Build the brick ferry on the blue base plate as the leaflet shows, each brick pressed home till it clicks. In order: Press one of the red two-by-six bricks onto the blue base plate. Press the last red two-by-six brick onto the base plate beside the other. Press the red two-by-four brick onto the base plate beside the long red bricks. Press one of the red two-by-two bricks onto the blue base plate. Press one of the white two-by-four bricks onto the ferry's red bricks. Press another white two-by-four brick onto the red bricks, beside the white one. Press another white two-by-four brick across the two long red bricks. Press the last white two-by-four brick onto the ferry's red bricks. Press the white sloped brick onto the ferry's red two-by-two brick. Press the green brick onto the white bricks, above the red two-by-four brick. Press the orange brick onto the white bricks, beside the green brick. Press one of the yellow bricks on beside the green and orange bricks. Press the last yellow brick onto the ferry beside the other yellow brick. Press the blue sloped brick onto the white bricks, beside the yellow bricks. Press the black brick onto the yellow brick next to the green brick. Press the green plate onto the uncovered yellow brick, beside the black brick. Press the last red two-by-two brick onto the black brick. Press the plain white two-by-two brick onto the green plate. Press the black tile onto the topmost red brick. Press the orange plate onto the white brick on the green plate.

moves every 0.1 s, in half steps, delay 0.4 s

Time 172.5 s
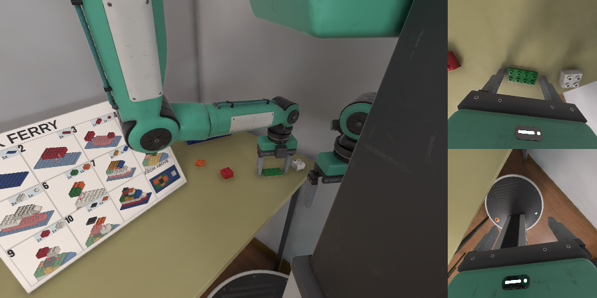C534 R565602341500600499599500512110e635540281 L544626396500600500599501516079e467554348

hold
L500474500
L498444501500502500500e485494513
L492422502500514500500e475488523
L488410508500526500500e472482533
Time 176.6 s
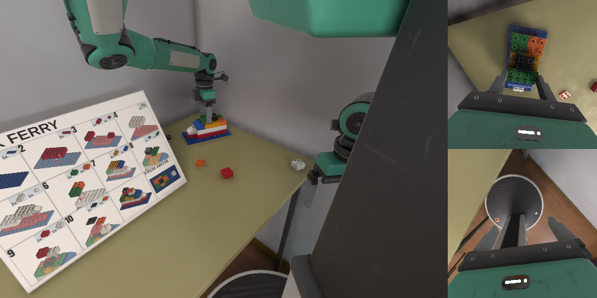C534 R565602340500600499599500512110e635540281 L485609458500600500542500409063e440524382

L499502498
L499510496
L498520494
L498528492
L497536490
hold
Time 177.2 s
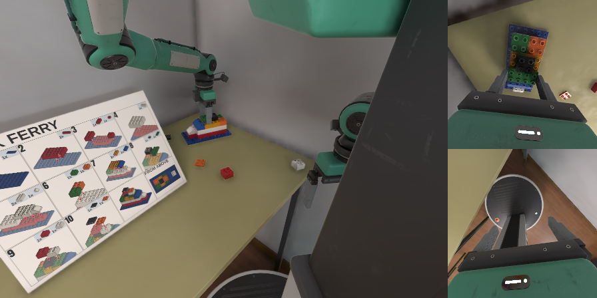C534 R565602340500600499599500512110e635539281 L485610458500600500542500409063e440524382

hold
hold
L498512494
L501502498498500501511
L501500498
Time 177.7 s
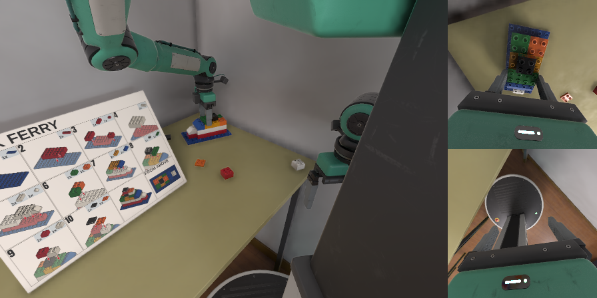C534 R565602340500600499599500512110e635540281 L485611458500600501542501409063e441525382

hold
hold
L501490496
L501468498500502500500
L501442498500506500473e472476506
L502416491500522500500
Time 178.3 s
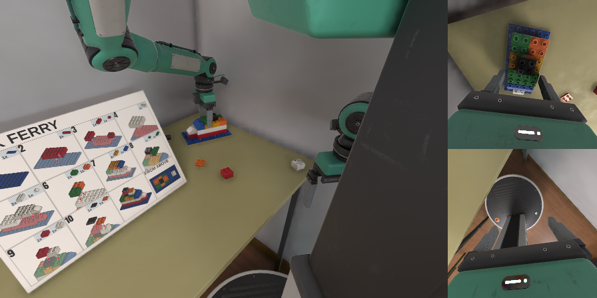C534 R565602341500600499599500512110e635540281 L485612458500600500542500409074e441525382

L505404480500538500500
L514414455498548501500
L524438429498554501500
L530478413499554498500
L532514404498554499500
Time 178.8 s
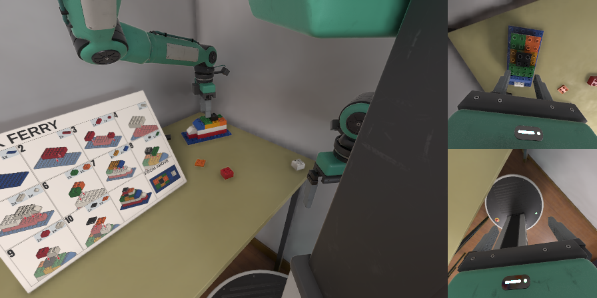C534 R565602341500600499599500512110e635540281 L486603458500600500538500408051e435521383

L532532400498554501500
L534536399500554500500
L534536399500554500500e487508477
L534534399498554501500
L532534400498552501500
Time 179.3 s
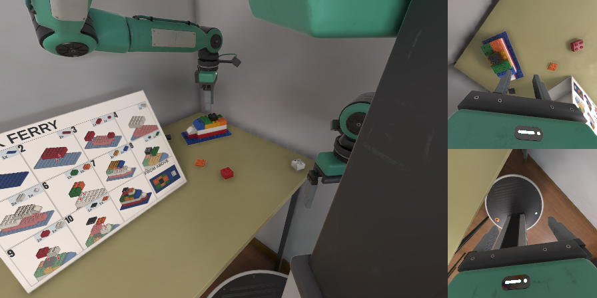C534 R565602340500600499599500512110e635540281 L492588438500600500486500401047e423517377

L533538402500552500500
L531546408500554500500
L527554418499550498500
L517560443498534501500
L510558470500518500500
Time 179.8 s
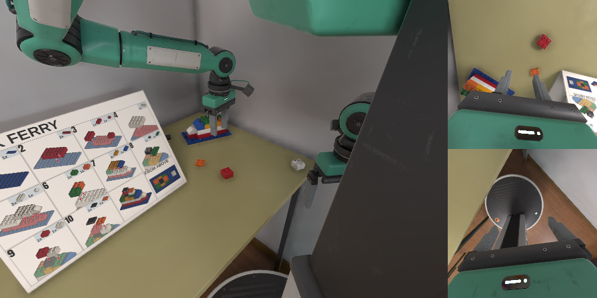C534 R565602340500600499599500512110e635539281 L501598410500600500439500421047e420520370

L505536488
L501510498500502500500
hold
hold
L499514498
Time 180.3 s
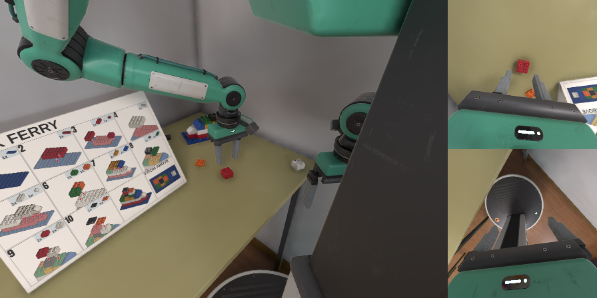C534 R565602340500600499599500512110e635539281 L507614392500600500414500449047e423526366

L499532498
L501538498
L501534498
L501524498
L499514498
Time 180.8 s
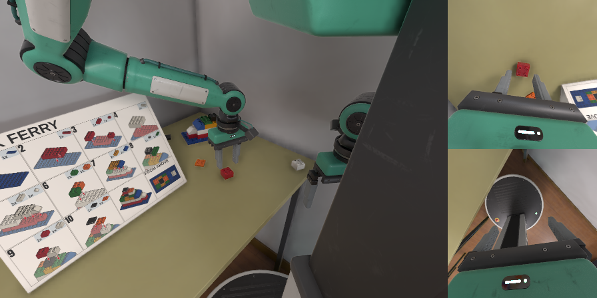C534 R565602340500600499599500512110e635539281 L507616392500600500413500450047e424527366

hold
L499500498
L501498498500500500468
hold
hold
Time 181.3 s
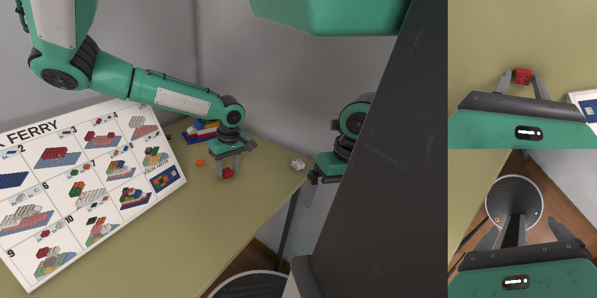C534 R565602340500600499599500512110e635539281 L507625392500600500413500450047e427530365

hold
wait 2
L500474500500498500500
L500446500500496500500
L499424504500482500500
L499410511500466500500
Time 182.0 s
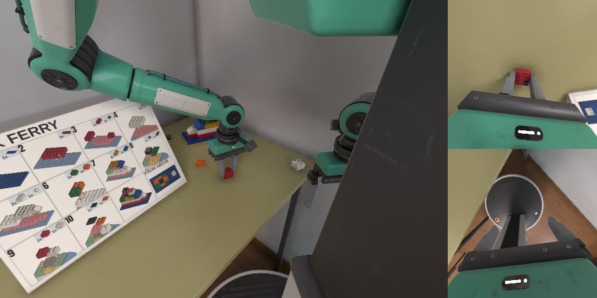C534 R565602340500600499599500512110e635539281 L507625392500600500413500450030e427530365

L496406522500458500500
L494412537500454500500
L489432559500452500500
L485456579500450500500
L483476590500450500500
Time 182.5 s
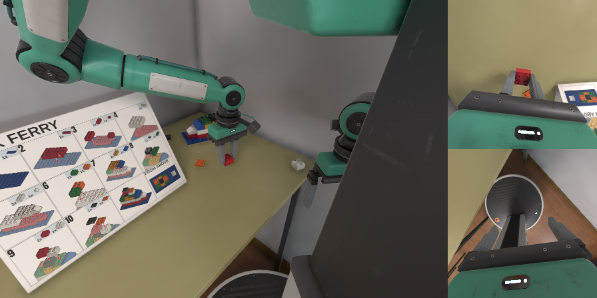C534 R565602340500600499599500512110e635539281 L507609393500600500421500438030e422526365

L482488594501452502500e519494530
L481492597501452502500
L481492597502452499500
L481492595502452499500
L482492594502452499500
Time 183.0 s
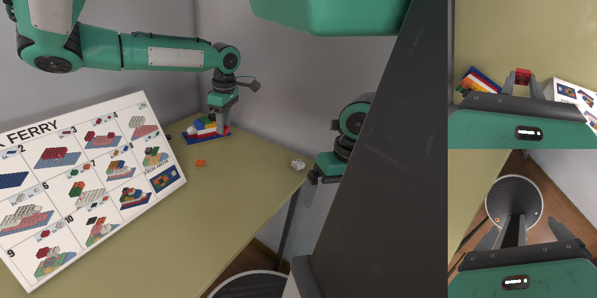C534 R565602341500600499599500512110e635539281 L503593411501600500457500410030e422522369

L481492595502452501500
L480496593502452501500
L483510588502452501500
L484526577500456500500
L489536551502472499500
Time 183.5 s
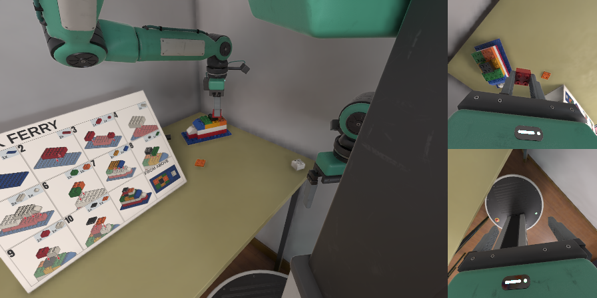C534 R565602340500600499599500512110e635540281 L498592439501600499503499400030e429522377

L496540522502490501500
L499526504502498501500
hold
L499500498
hold
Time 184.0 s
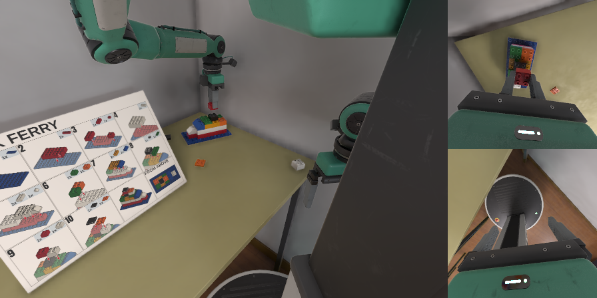C534 R565602341500600499599500512110e635540281 L493597461501600499542499409030e442522385

L501500498
L501506498
L501512498
L501508498499500498500
hold
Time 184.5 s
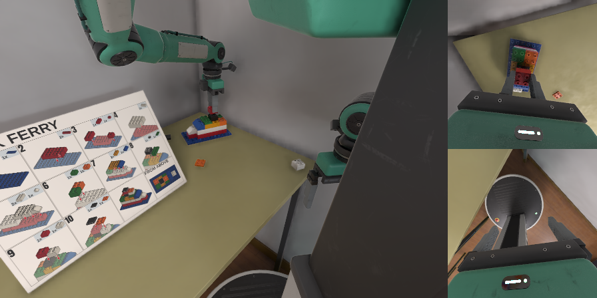C534 R565602340500600499599500512110e635539281 L493600462500600500543500409030e443523385

L499498498
hold
hold
L500500500
hold
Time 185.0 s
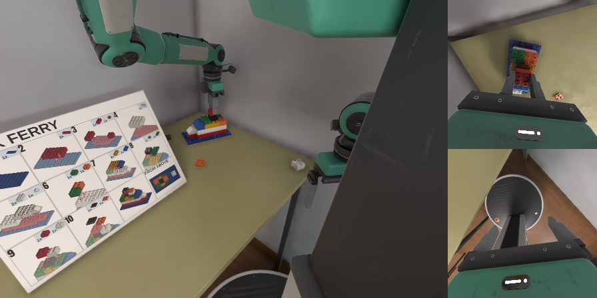C534 R565602341500600499599500512110e635540281 L493602461501600500543499409030e444524385

L502500499
L501500498
L499502498
L497502497
L497508497
L499514496
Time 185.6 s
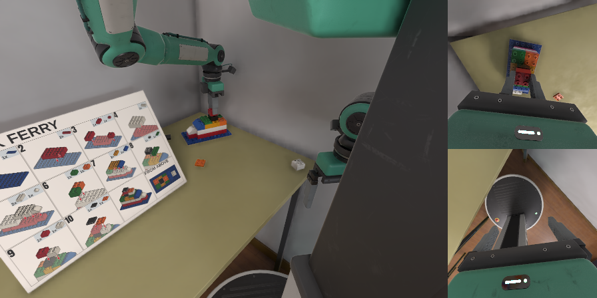C534 R565602341500600499599500512110e635540281 L493603462501600500542499409030e445524385

L499516496
L498520494
hold
hold
L499508496
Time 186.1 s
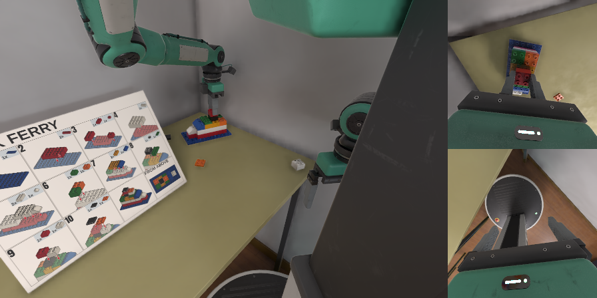C534 R565602340500600499599500512110e635539281 L493604462501600500542500409030e445524385

L499502498500500500512
L499500498
hold
L501496498
L501490498
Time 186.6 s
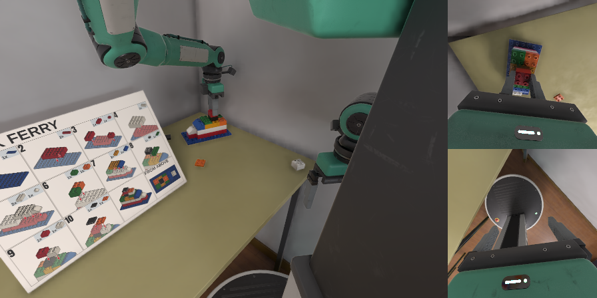C534 R565603340500600499599500512110e635540281 L493604462501600500542500409030e445524385

L501468498e490486507
L503442495500500500505e477478508
L510418491
L520406484
L541418468
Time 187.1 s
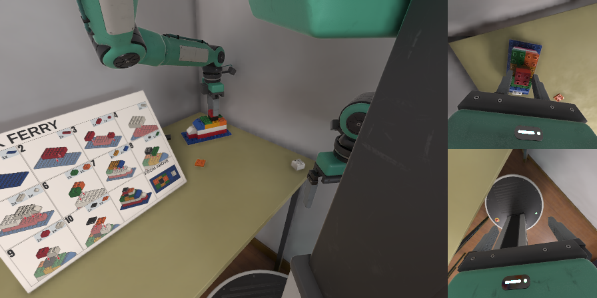C534 R565602340500600499599500512110e635540281 L493603461501600500542500409042e445524385

L561440452499502502500
L577478441
L584510437
L584528435
L584530435
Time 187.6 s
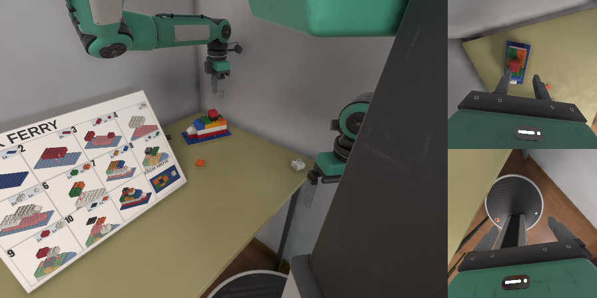C534 R565602340500600499599500512110e635539281 L500582456501600500542500409047e438519386

L583532433500502500500
L582534436
L582534436
L582532436
L582532436502502499500e551524490
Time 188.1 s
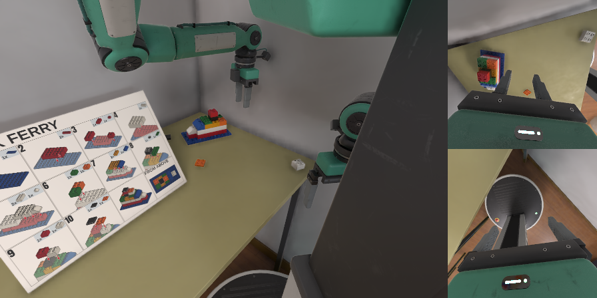C534 R565602341500600499599500512110e635539281 L523586439500600500541500409047e446526384

L582532436
L582532436
L580536436
L575546440500502500500
L566554446
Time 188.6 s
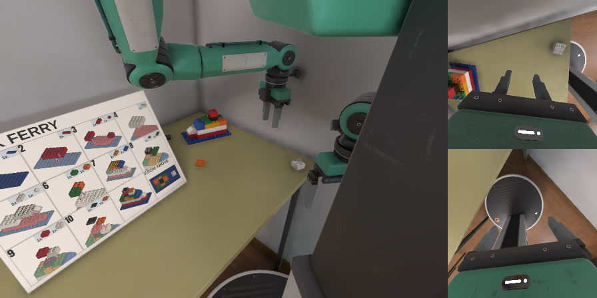C534 R565602340500600499599500512110e635539281 L545596421500600500540500408047e460534381

L546558462
L523556479
L508534490
L501508496
hold
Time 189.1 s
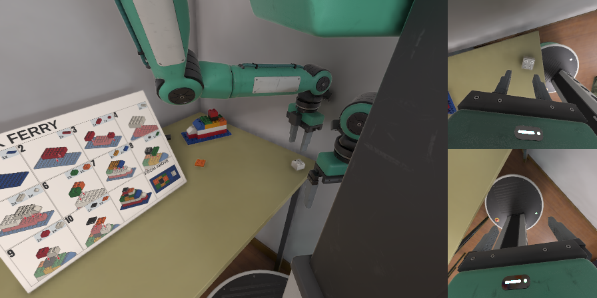C534 R565602340500600499599500512110e635539281 L566608406499600500539500408047e478541375

hold
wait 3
L498500499
hold
hold
hold
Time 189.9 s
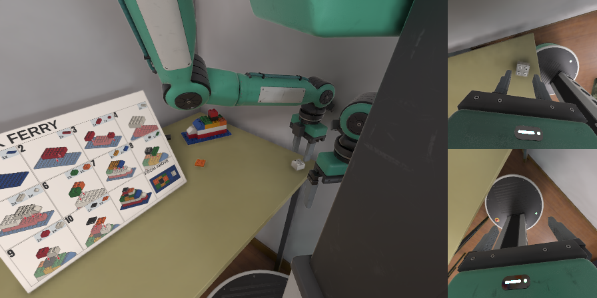C534 R565602341500600499599500512110e635539281 L568615404500600500539500408047e482543372

L499514498
L501532498
L501538498
L499532498
L499522498
L499512498
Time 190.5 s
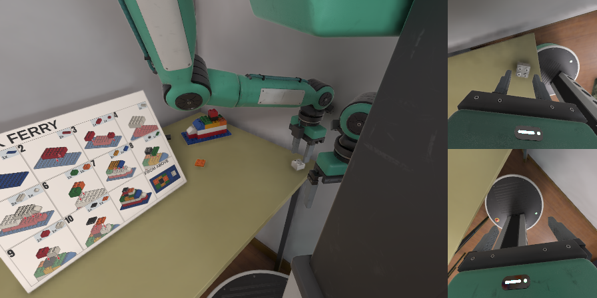C534 R565602340500600499599500512110e635539281 L568617404500600500539500408047e482543372

L499504498
hold
hold
L498500499500500500468
hold
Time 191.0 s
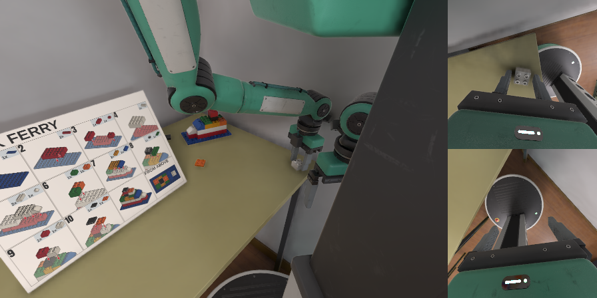C534 R565602341500600499599500512110e635539281 L568624404500600500539500408047e485545370

hold
hold
hold
hold
L498472499
L496444501e478490517
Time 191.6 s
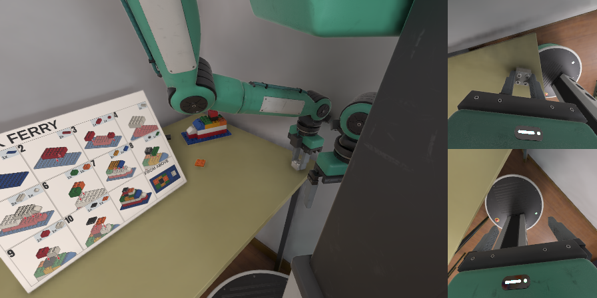C534 R565602341500600499599500512110e635539281 L568625404500600500539500408030e485545370

L493422504e472486524
L486410508e469484523
L471406514e461482523
L457414524500498500500e453478525
L439434535
L425454546
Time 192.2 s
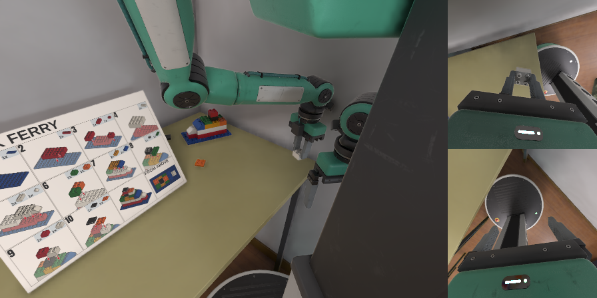C534 R565602341500600499599500512110e635540281 L567611405500600500539500408030e481543373

L417472552
L415484553
L413488553500498500500
L413490553
L415490555
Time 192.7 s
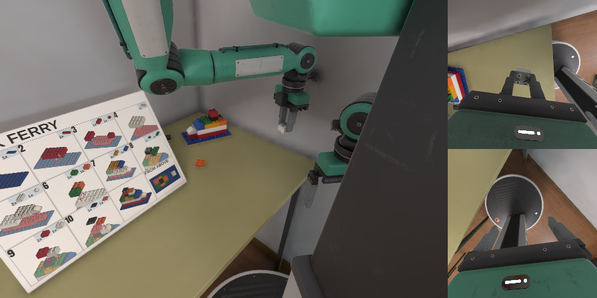C534 R565602341500600499599500512110e635539281 L551593414500600500540500408030e467537379

L415490553
L415490553500498500500
L413490553
L415490553
L415490553
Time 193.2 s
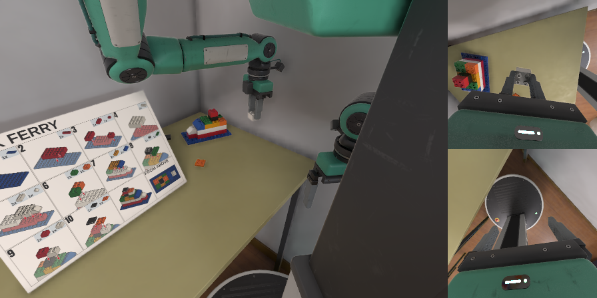C534 R565602341500600499599500512110e635539281 L528591430500600500541500409030e450531380

L415490555
L417496552500498500500
L419508552
L425520546
L450534530
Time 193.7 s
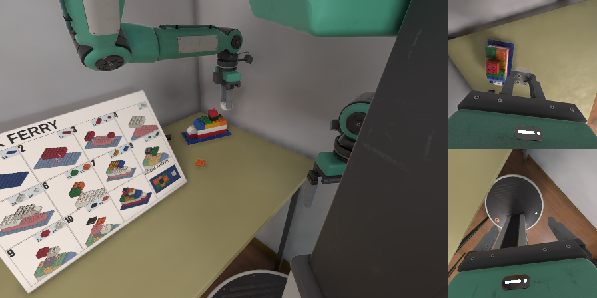C534 R565602340500600499599500512110e635539281 L504588446500600500541500409030e438525381

L475540513
L492526502
hold
hold
hold
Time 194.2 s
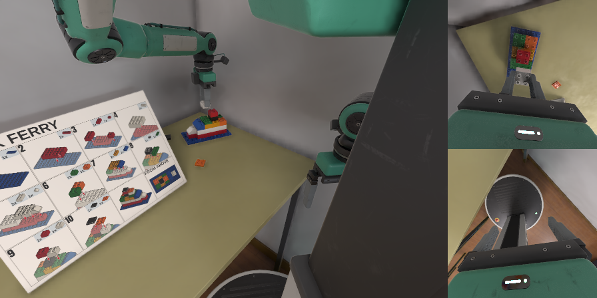C534 R565602341500600499599500512110e635539281 L485594458501600499542499409030e434521382

hold
L502498499
L504498499
hold
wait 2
L501506498501500502500
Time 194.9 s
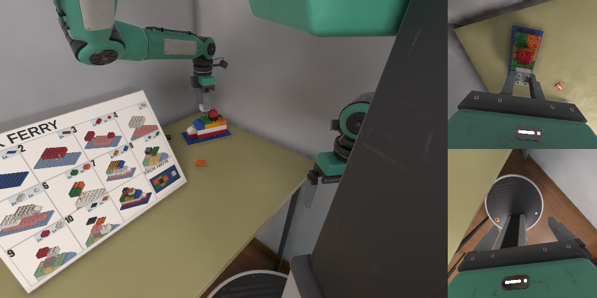C534 R565602340500600499599500512110e635539281 L485596458500600500542500409030e435522381

L499516498
L499524498e510502506
L502528499
L502528499
L501524498
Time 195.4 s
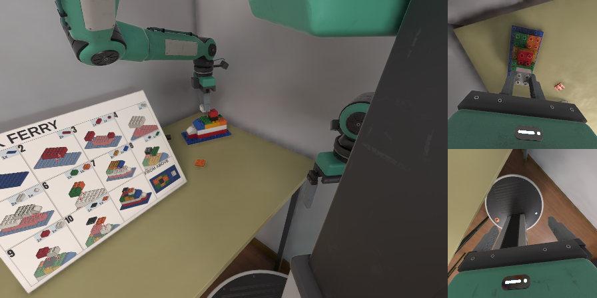C534 R565602340500600499599500512110e635539281 L485598458499600500542500409030e435522382

L502514499
L502506499
hold
hold
hold
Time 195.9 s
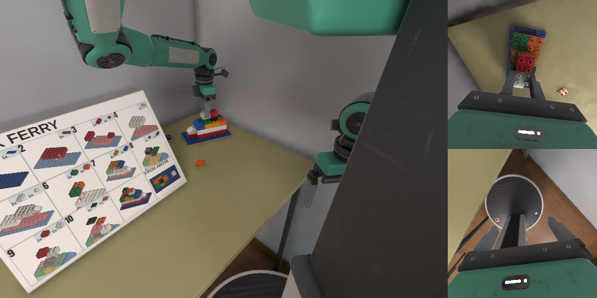C534 R565602341500600499599500512110e635539281 L485605458499600500542500409030e438524382

L500500500
hold
L502500499
L502500499
hold
L499502498
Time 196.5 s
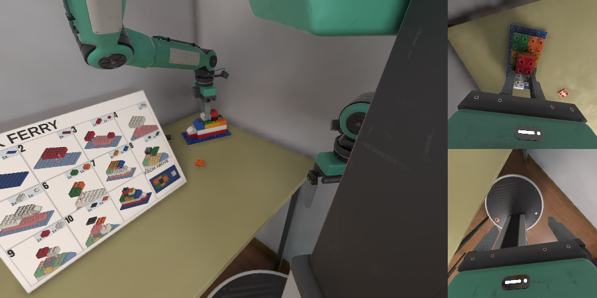C534 R565602340500600499599500512110e635539281 L486606458499600500542500409030e439524382

L499508498
L499512496
L499518496
L498522494
L498518494
hold
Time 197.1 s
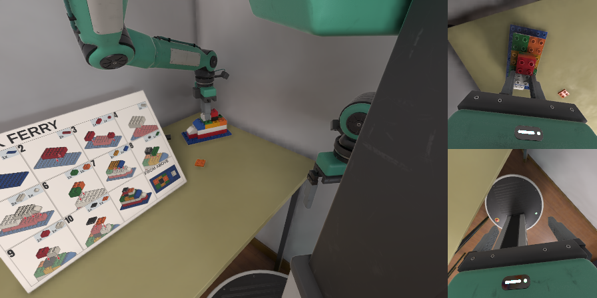C534 R565602340500600499599500512110e635539281 L486607458499600500542500409030e440524382

hold
L499510496
L501502498498500501512
L501500498
hold
hold
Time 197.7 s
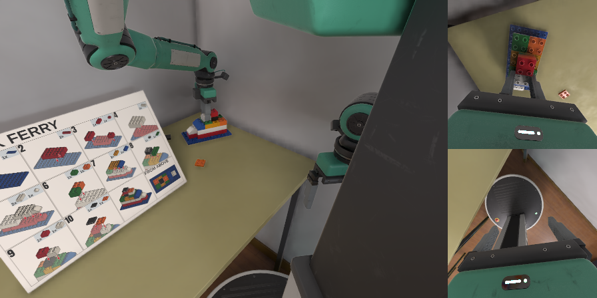C534 R565602340500600499599500512110e635539281 L486607458499600501542501409030e440524382

hold
L499496498
hold
hold
hold
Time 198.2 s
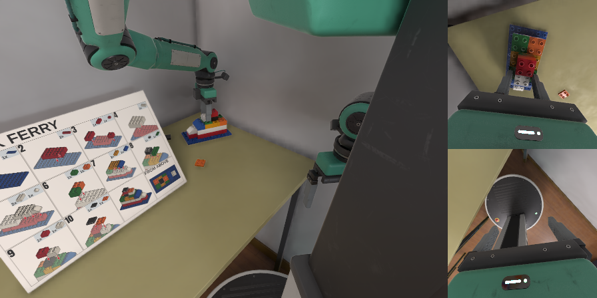C534 R565602341500600499599500512110e635539281 L486608458499600500542500409042e440525382

L501478498
L501460498
L499452498
L499456498
L499474498
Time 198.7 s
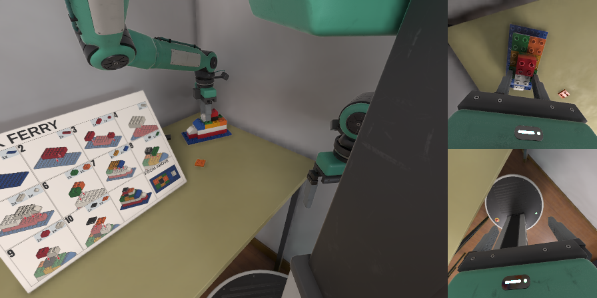C534 R565602341500600499599500512110e635539281 L486607458499600499542500409042e440524382

L501492498
hold
hold
Le497494505
Le490476515
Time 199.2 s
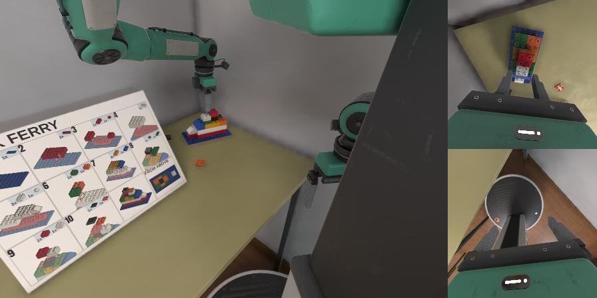C534 R565602340500600499599500512110e635539281 L486597458499600500542500409042e436522382

Le485458527
Le484450531
Le488448532
Le492448531
Le496448532
Le500448531
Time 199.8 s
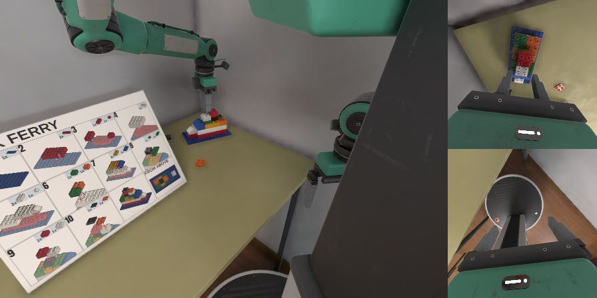C534 R565602340500600499599500512110e635539281 L486598458499600500542500409042e434517385

Le505446532
Le509446531
Le512446530
Le519450530
Le520454528
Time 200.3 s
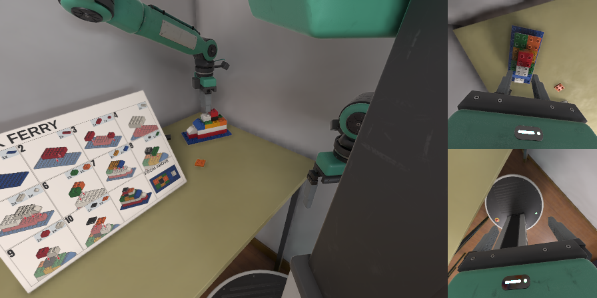C534 R565602340500600499599500512110e635540281 L486598458499600500542500409042e432502394

hold
hold
hold
L499494498
L498474499e492480500
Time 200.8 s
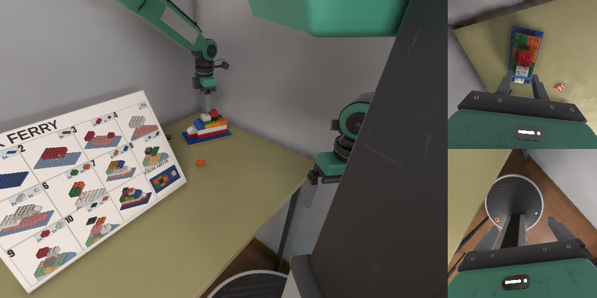C534 R565602341500600499599500512110e635539281 L486597458499600500542500409042e435488402

L489454497500500500505e481468499
L458450489500502500500e456462485
L426458481500506500500e438466471
L407474478500508500500e434476462
L399488478499508498500e436486457
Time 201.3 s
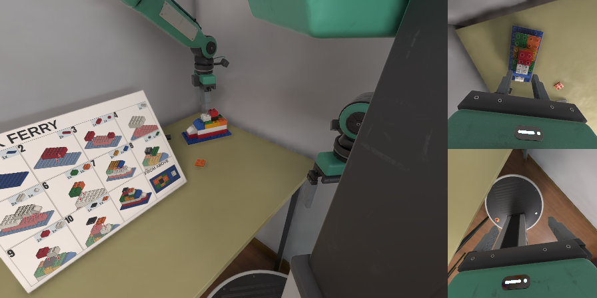C534 R565602341500600499599500512110e635540281 L485594458499600500542500409043e435485403

L398496476499508498500e440490454
L400504478500510500500e448496456
L422536482500510500500e474518472
L447570488500508500500
L471592492500508500500
